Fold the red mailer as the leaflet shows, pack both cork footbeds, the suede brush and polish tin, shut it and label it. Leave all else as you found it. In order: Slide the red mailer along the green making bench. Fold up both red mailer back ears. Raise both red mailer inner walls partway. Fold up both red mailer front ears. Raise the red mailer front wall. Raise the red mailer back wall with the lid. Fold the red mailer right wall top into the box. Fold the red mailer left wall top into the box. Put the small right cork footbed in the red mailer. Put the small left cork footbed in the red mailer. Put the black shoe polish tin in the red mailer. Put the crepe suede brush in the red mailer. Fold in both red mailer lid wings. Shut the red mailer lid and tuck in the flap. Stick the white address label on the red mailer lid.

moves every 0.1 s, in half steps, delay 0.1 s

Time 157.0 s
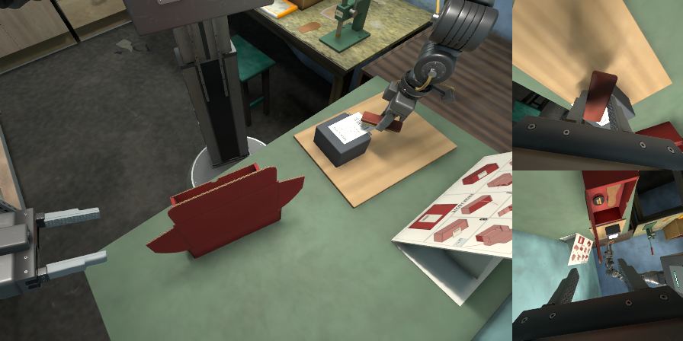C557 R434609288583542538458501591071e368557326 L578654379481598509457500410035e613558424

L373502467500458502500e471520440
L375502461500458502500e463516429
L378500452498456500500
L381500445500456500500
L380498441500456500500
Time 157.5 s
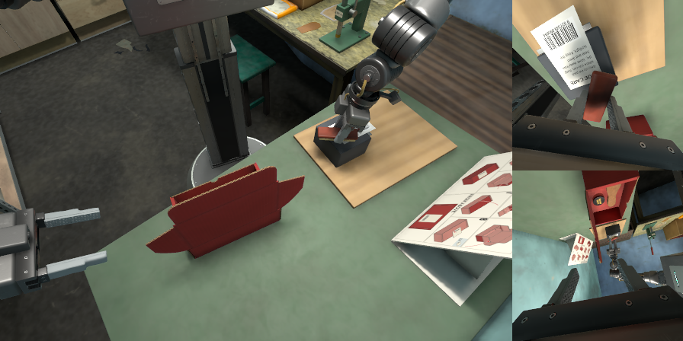C557 R434609288583542538458501591071e368557326 L544654369480598501495500400035e602565404

L384498439500458502500
L384498439498458500500
L384498439498458500500e412512416
L382498441500458500500
L382496441500464500500
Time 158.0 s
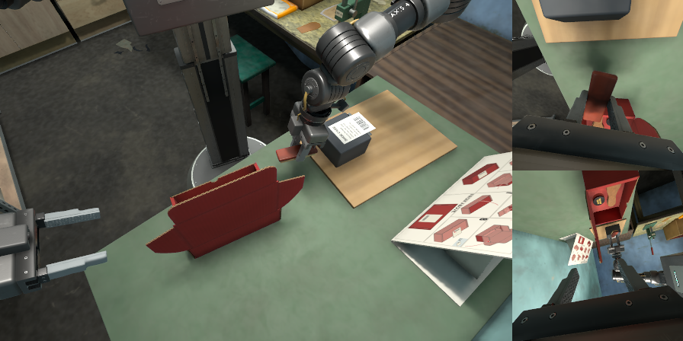C557 R434609288582542538458501591071e368557326 L515654354480598494530500405035e581569384

L382496441500474500500
L384498441498486500500
L384498441
L382498441e380498452
L387502444e379496460
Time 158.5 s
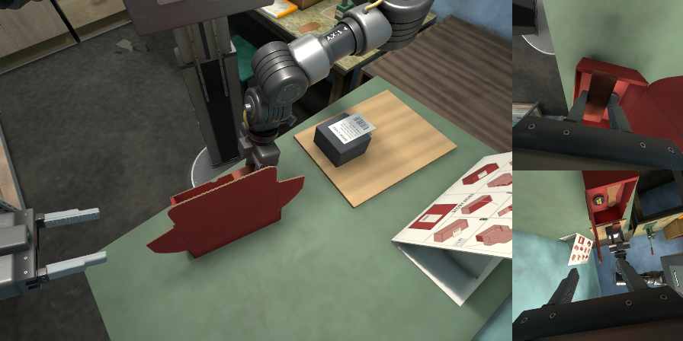C557 R434609288582542538458501591071e368557326 L486654340481598491542500409035e553571369

L398528451e386512473
L416560460e398534487
L449596474
L482610489
L502588500
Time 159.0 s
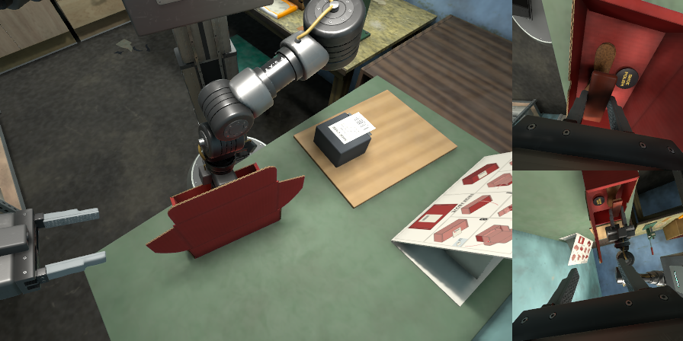C557 R434609288583542538458501591071e368557326 L468669332481598491541500409035e531580367

L506550501
L504520501500500500500
L500516502500500500512
L500510502
hold
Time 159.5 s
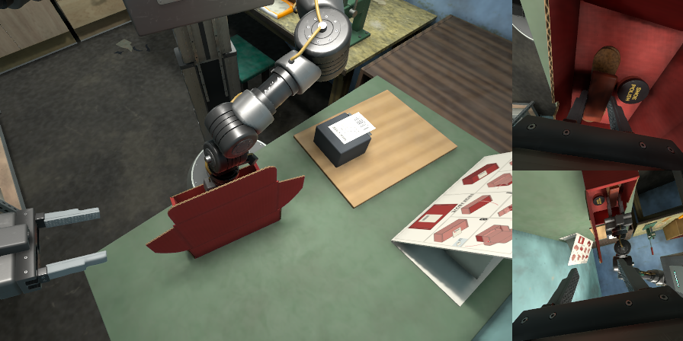C557 R434609288583542538458501591071e368557326 L469677332481598491542500409040e529585368

hold
hold
hold
hold
L509458503
L520416509
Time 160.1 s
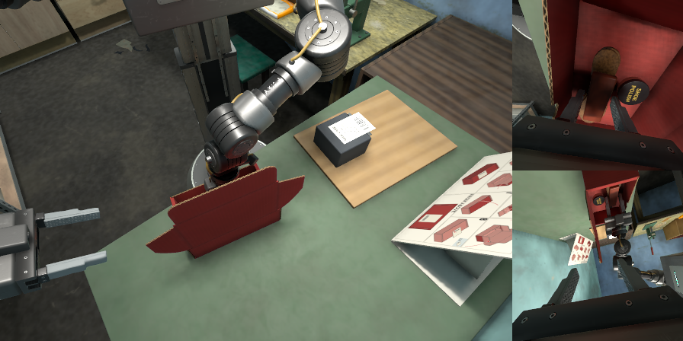C557 R434609288583542538458501591071e368557326 L469677332481598491542500409047e530584368

L535390514497500505500e576434491
L549402524496500511500
L568426531492500522500
R507502503 L584448538485500533514
R529514515 L595468545482500540500
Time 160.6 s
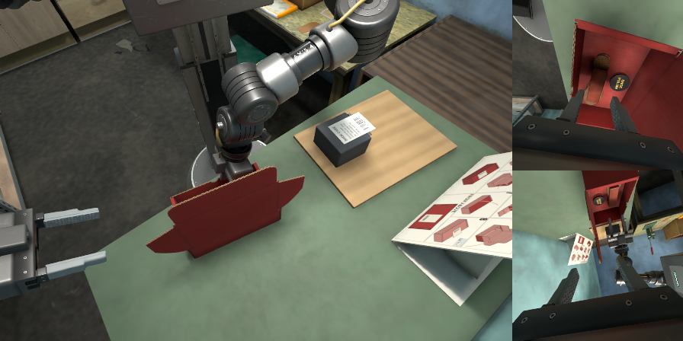C557 R434609288583542538458501591071e368557326 L480656337472595487542499409047e558575372

R554528531500500502500 L599474546481500542500
R568534539 L597478546481500542500e664534636
R568536539500502500500 L597476546481500542500
R567536537 L595476546481502542500
R567538537 L597476544481502542500
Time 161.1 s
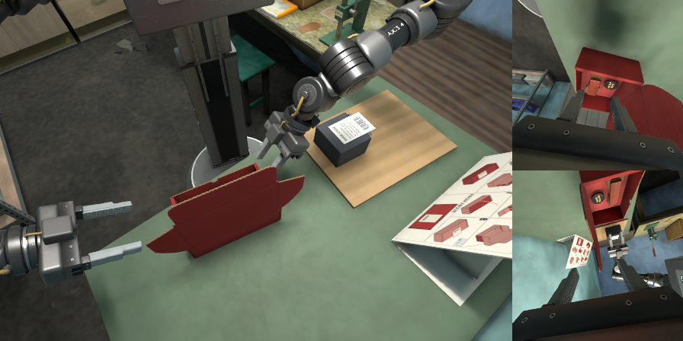C557 R448616295582542538458500591071e366570328 L503649347442577473542500409049e596583404

R571536536 L600474529481500542500
R573538534 L601470507481500542500
R573536534500502500500 L587468465481500542500
R568536531502502500460e525534502 L569466429481500542500
R544524519502502500460 L548468400480500540500
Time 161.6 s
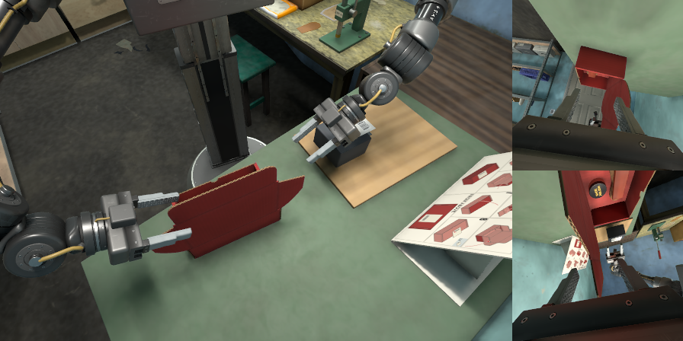C557 R465625304583542537459500591071e371581329 L526642348420548464541500409061e608586426

R517512505500500500460 L536470392480500538500
R500502500500500500460 L522482393488500526500
R496498501500500500460 L512490403
L502496431498498502500
R498500500 L500498464
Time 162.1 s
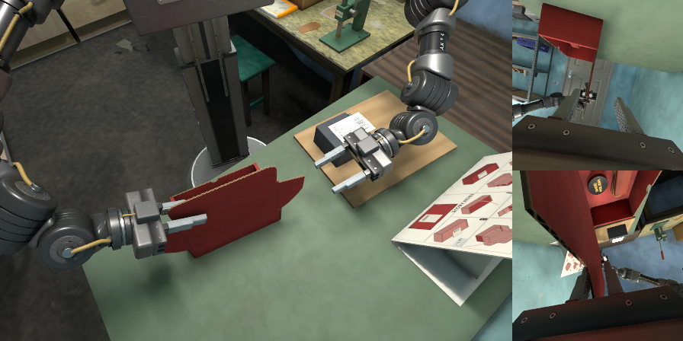C557 R469627305583542537459499591010e372582329 L532637323412526461541500409061e598591411

hold
L502498498
R500502502
R500506500
hold
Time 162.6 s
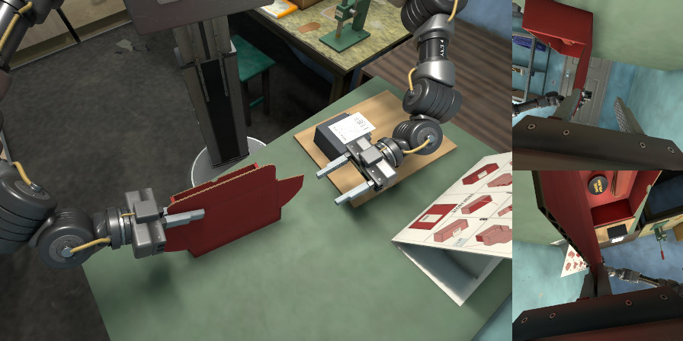C557 R469627305583542537459500591003e372582329 L532637320412525460542500409061e597591410

hold
hold
L483502493e498492488
L465502486502502500500e488498480
L452500482
L453500488
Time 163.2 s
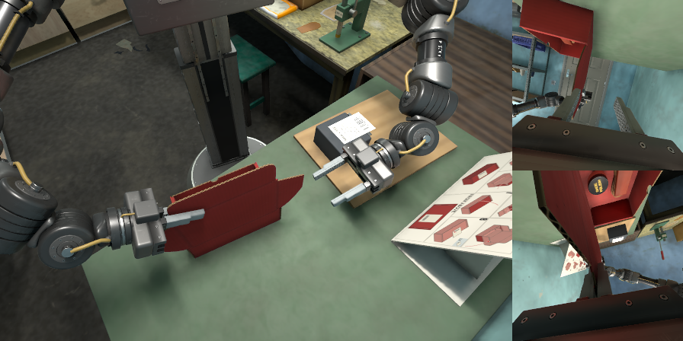C557 R469627305583542537459500591003e372582329 L528637319412526460541500409061e595591407

L461500509
L468500528
L474500535
L471500529
L465500522500500500500
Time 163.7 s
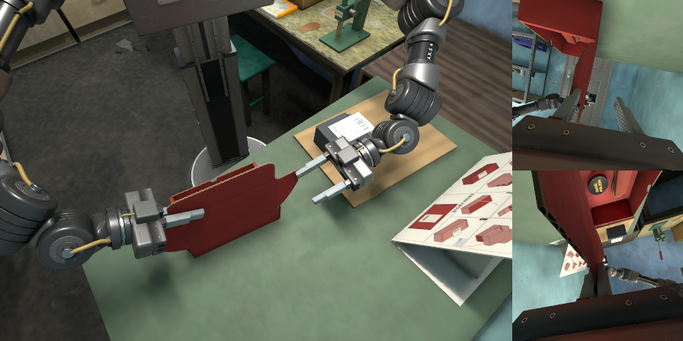C557 R469627306582542538458500591003e373582329 L520637322412526460541500409061e596593410

L458500517
L451500510
L448500505
L447500497
L451500488
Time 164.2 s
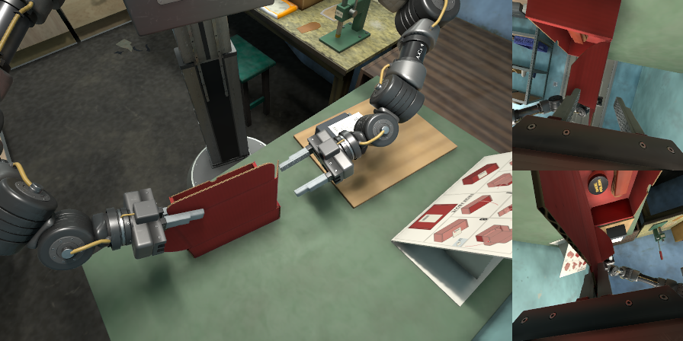C557 R469627305582542538458500591003e373582329 L510637327412526460541500409061e594596410

L454500482
L456500479
L458500481
L464500482500500500479e479500475
L475500484
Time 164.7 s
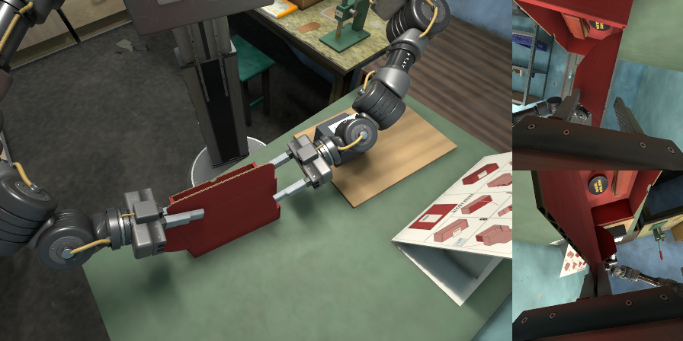C557 R469627305582542538458500591003e372582329 L499637323412526461541500409061e588598404

L483500485500500500460
L487502484500500500461
L491502481500498500465
L493500483
L494500487500500500492
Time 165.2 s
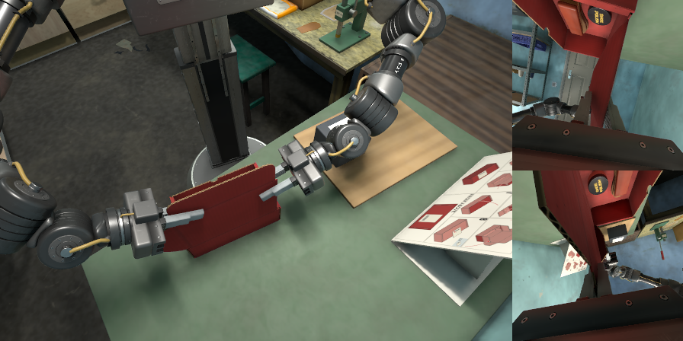C557 R469627305582542538458500591003e372581329 L496637319412526460542500409009e585598401

L494502491500502500495
L495504493500500500500
hold
hold
hold
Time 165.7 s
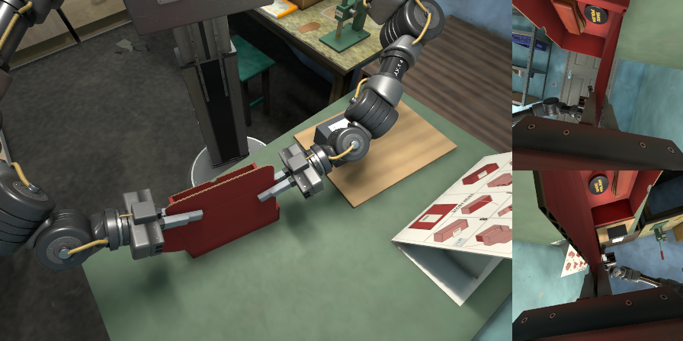C557 R468627305583542537459500591003e372582329 L495637318412526461540500408008e585598400

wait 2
R507504503500500502523
R500498500
R469482483
R428462462
R406452451
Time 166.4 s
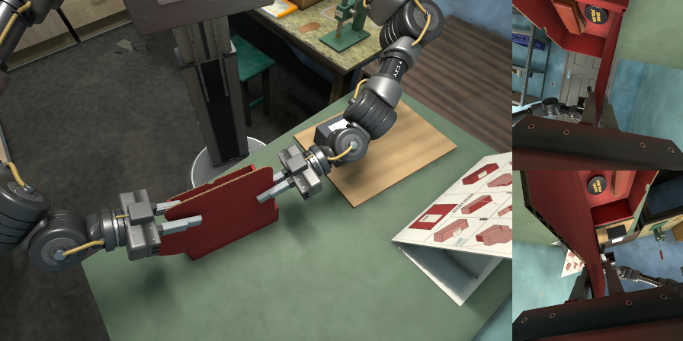C557 R465626303582543537459499591026e371581329 L495637317412526460541500409008e584598400

R408456449500500498474
R441486439503500493500
R472520434507500491500
R490554451506498489500
R486574476505500491500
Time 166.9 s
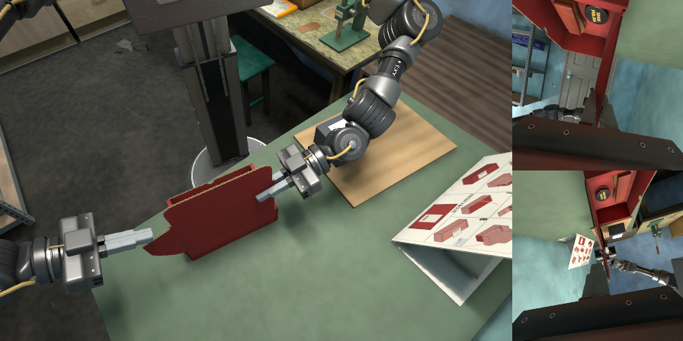C557 R449623289585537538459499591000e378570324 L495637317412526460541500409008e584598400

R478588500
R473586509
R475556521500500498500
R478526534
R481504544
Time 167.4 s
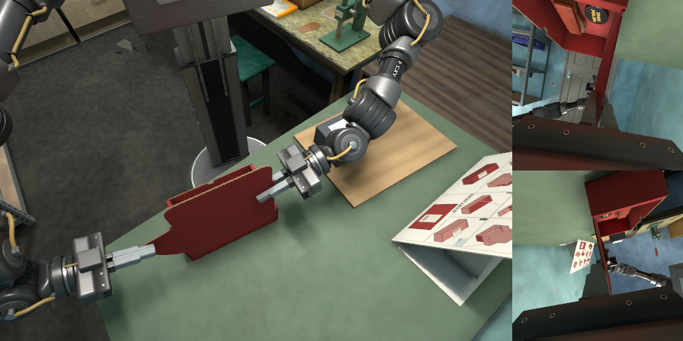C557 R444639292586534539459499591000e379579326 L494637318412526461540500409008e584598400

R484500547
R492500548
R503500550
R513500551
R522500547
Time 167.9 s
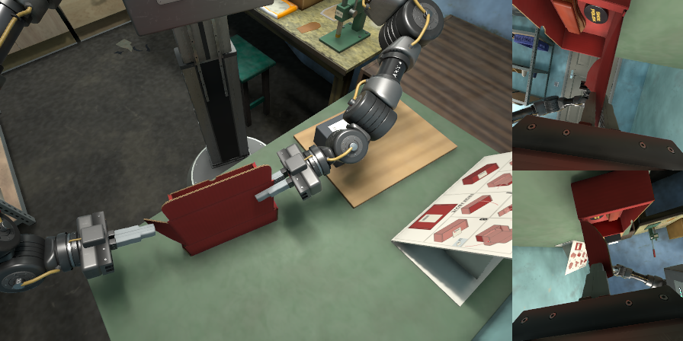C557 R443639303586534538460500592000e364584333 L494637318411525463538500408008e584598399

R529498542
R535498537500498500500
R533498527
R526502520498500500500 L503504495498496498500
R511508518489504494500 L494506503489502494500
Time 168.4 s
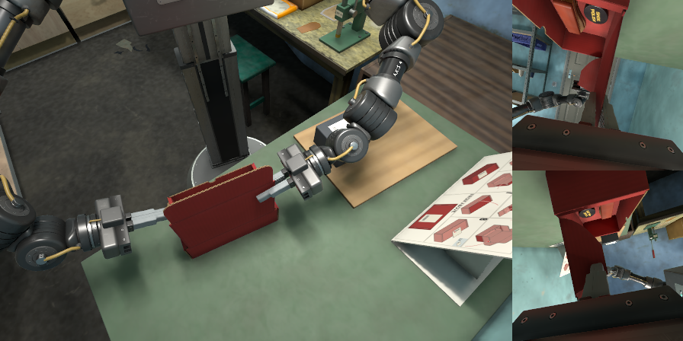C557 R450639310586535538459500591000e360589337 L495637318412526461540500409008e584598400

R496516525476508488500 L489508508476506488500
R487520529467510485500 L486510513469508485500
R487522529465512486500 L488512512465510484500
R490522526465512486500 L490514512465510486500
R492524526465512488500 L494516511465510486500
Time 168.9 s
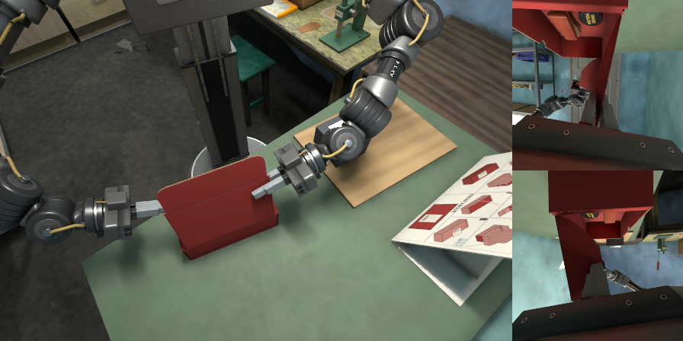C557 R448643317592533522468527591000e347595349 L492638320411525462532473409008e585598400

R494526525465512488500 L494520511465510488500
R496528523465512488500 L494522511465512488500
R496530521466512490500 L494524511465512488500
R497530519466512490500 L494526511463510488500
R499532518464512492500 L495528509464510490500
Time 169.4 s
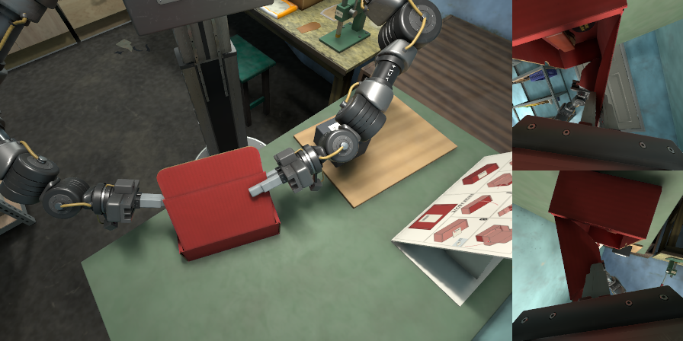C557 R446650322596529504481554582000e339600361 L491642323409521464520445419008e584600400

R501534518464512492500 L498530511464510490500
R501534516464510492500 L499530508466510492500
R502534514466510494500 L499530506466510494500
R501522508477508496500 L498522502479508496500
hold
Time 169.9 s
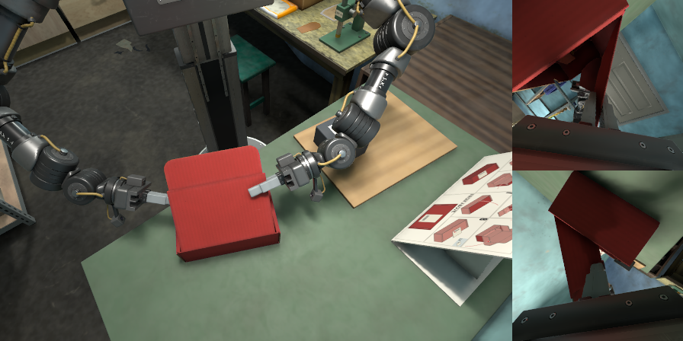C557 R446658326597523488490576565000e337606369 L490647325407517467509424436008e581602400

L500506500
R502500500
hold
R482494501
R444484506
R429464510505502505500 L501508504496498499500
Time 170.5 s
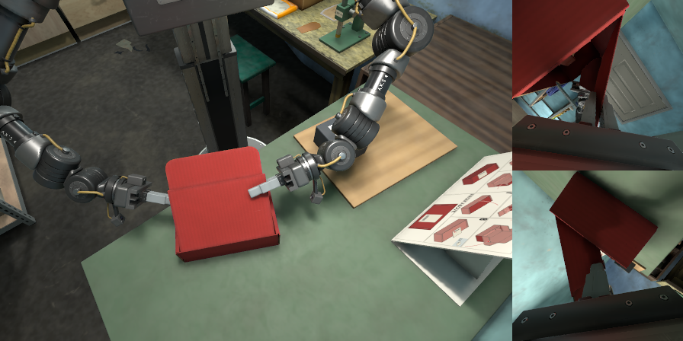C557 R442656326597522487491576564000e334604371 L490648325407517467509423436008e581602400

R448438515515506516500 L499514506489498498500e501504506
R488418514527510528500 L498518511483500497500
R520410513532512535500 L500520510481500497500
R539414514535512537500 L502518510485500496500
R545414517535512539500
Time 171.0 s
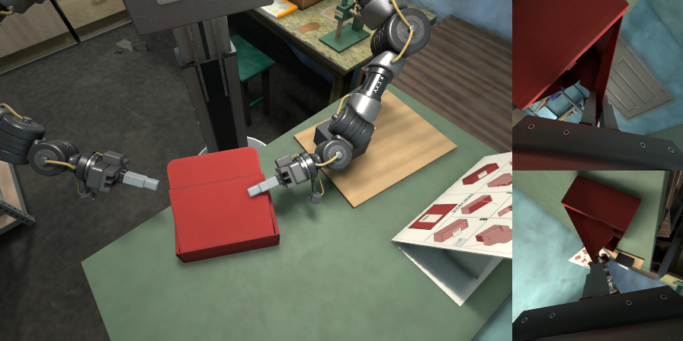C557 R439638330588545487482558580000e326586368 L490651327408514464508416447008e581604401

R554430519535514539500e553480418
R570454520535514539500
R587484524537514538500
R596508526537514540500
R598522528536514543500
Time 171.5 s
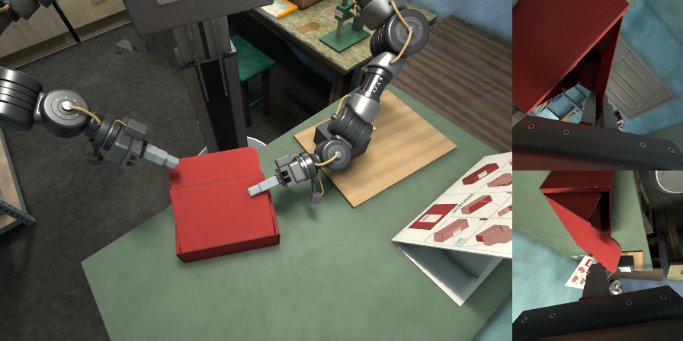C557 R457629335569573496479525595000e349587343 L490651327408514464507415448007e581605401

R597526530535514541500e686480399
R599524532530512533500e671456420
R598524530520510523500e647456444
R576528528508504513500
R540538530501502504500
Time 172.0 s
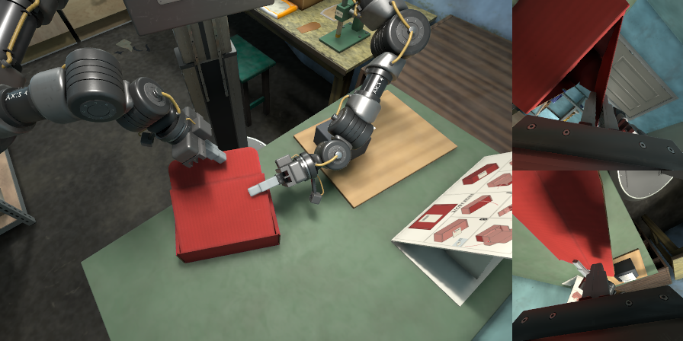C557 R479634341550586507485501599000e382581326 L490651327408514464507415448007e581604401

R506546535494500499500
R490554548485500496500
R491556542477500496500
R496558525475498496500
R502556498475498494500
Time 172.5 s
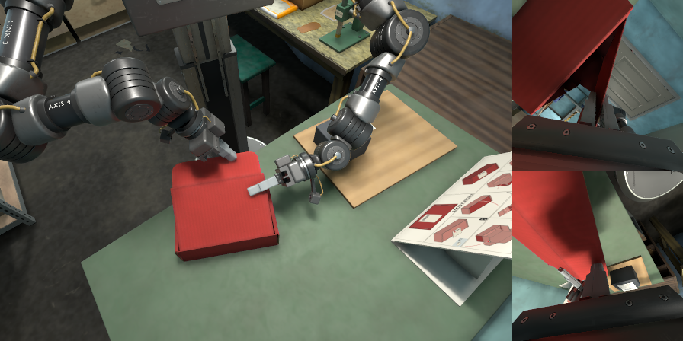C557 R481647349551586495485515598000e389591329 L490652328408515465506415448008e581604401

R503554481475500496500e478566534
R500550467479500496500e474558537
R501540459486500498500
R504532455490500500500
R506520454
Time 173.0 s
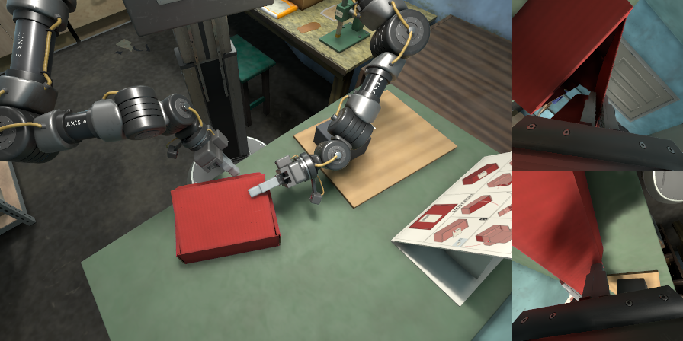C557 R482657342554582482485530594000e384602335 L490652327408515463507415448008e581604401

R506516464 L499502504494502503500
R501518480 L497512509486502500500
R497518496 L496520515477502498500
R495514507 L496526515473502497500
R497506507 L498524514479502496500
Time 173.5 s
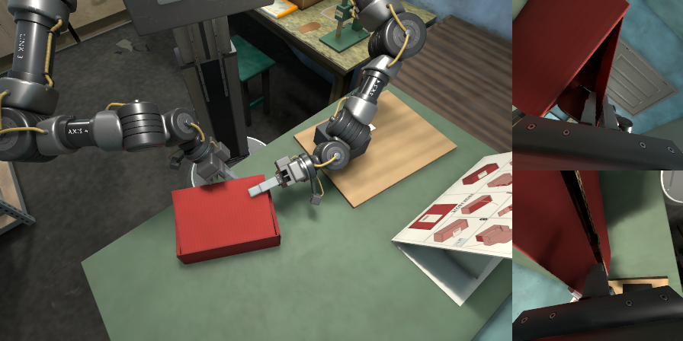C557 R482661339553583482485530594000e384604337 L490654328408511462506409459008e580607403

R499500504 L498518511487502498500
hold
L499508506
hold
hold
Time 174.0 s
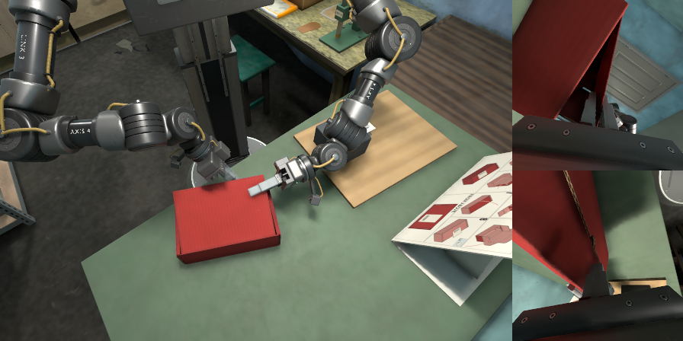C557 R482661340553583482485530594000e384605337 L490655329408510461505407464008e579609403

R500466500507500503500
R497436505515502506500
R489420494520502509500
R477434482522502510500
R465458459522502510500
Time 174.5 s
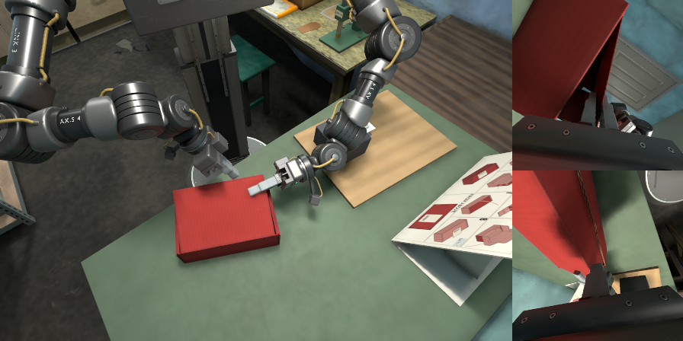C557 R480649339549587491485518597000e387594330 L489655329408510462505407465008e579609403

R458482444522502510500
R463512439522500510500
R474530446522500510500
R487538470
R495530493505500503500 L502506502502500500522
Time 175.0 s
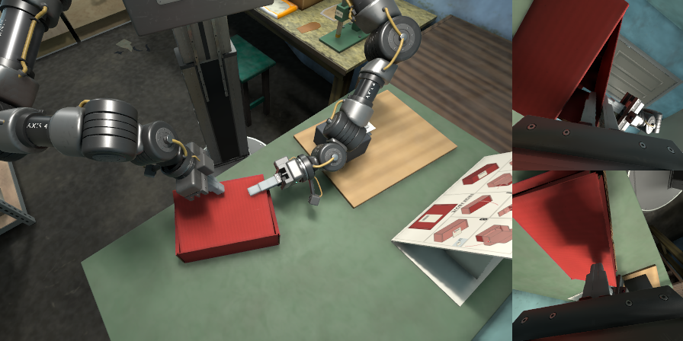C557 R473651327542590506485500599000e384589329 L489655329408510462505407465008e579609403

R499520506
L500504500
hold
L502502502500500498506
L522500508500500490500
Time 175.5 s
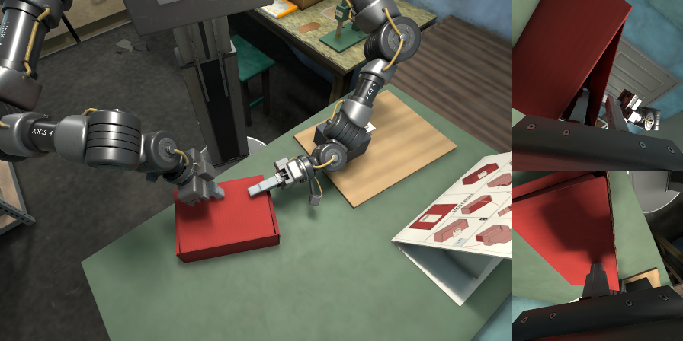C557 R473654328542591506485500599000e384590329 L490656329408510462504407464036e579609403

L544498519504500477500
L559494524505500469500
L559492526506500466500
L553490523507500468500
L544486519505500473500
